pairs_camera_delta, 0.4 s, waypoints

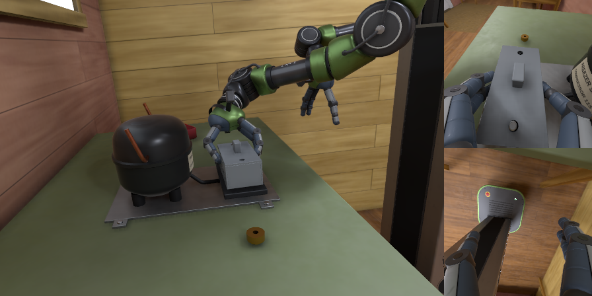R 312 -104 983, 8 94 32, -37 -28 89, 126, tips 0 -75 146, 12 74 147, -12 74 147. L 32 17 687, 18 79 -59, -98 14 -11, 68, tips 0 42 145, 12 -44 147, -12 -44 147. Base. Camera 1154, -8 -94 -32

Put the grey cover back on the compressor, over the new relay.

R: position x=+0 y=+0 z=+0 | L: position x=+1 y=+6 z=+1 grip=-6 thumb thumb_x=+0 thumb_y=+1 thumb_z=+0 index index_x=+0 index_y=+0 index_z=+1 middle middle_x=+0 middle_y=+0 middle_z=+1 | base forward=+0 left=+0 turn_left=+0.0
